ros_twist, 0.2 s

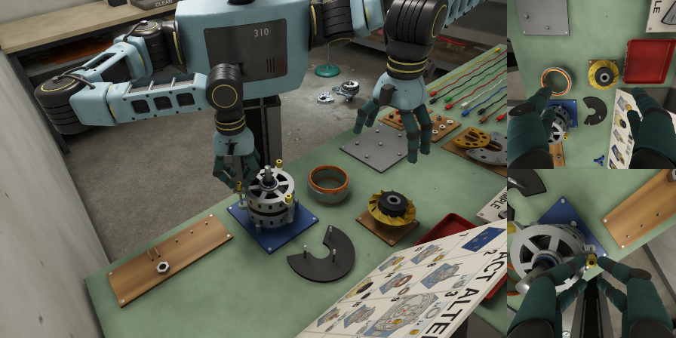R 366 -63 123, 0 0 -100, -14 -99 0, 14, tips 19 -15 131, 19 15 131, -19 15 131, -19 -15 131. L 423 241 221, 0 0 -100, 87 49 0, 110, tips 19 63 131, 19 -63 131, -19 -63 131, -19 63 132. Base. Camera 917 -51 611, -76 3 -65, 11 99 -9

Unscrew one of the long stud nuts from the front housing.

right_twist: {linear: {x: -0.001, y: -0.003, z: 0.001}, angular: {x: 0.00, y: 0.01, z: 0.00}}
right_gripper: {position: 0.000}
right_thumb: {thumb_x: 0.000, thumb_y: 0.008, thumb_z: 0.001}
right_index: {index_x: 0.000, index_y: -0.013, index_z: 0.000}
right_middle: {middle_x: 0.000, middle_y: -0.012, middle_z: -0.001}
right_ring: {ring_x: 0.000, ring_y: 0.011, ring_z: -0.001}
left_twist: {linear: {x: 0.000, y: 0.000, z: 0.000}, angular: {x: 0.00, y: 0.00, z: 0.00}}
left_gripper: {position: 0.110}
left_thumb: {thumb_x: 0.000, thumb_y: 0.000, thumb_z: 0.000}
left_index: {index_x: 0.000, index_y: 0.000, index_z: 0.000}
left_middle: {middle_x: 0.000, middle_y: 0.000, middle_z: 0.000}
left_ring: {ring_x: 0.000, ring_y: 0.000, ring_z: 0.000}
cmd_vel: {linear: {x: 0.000, y: 0.000}, angular: {z: 0.00}}
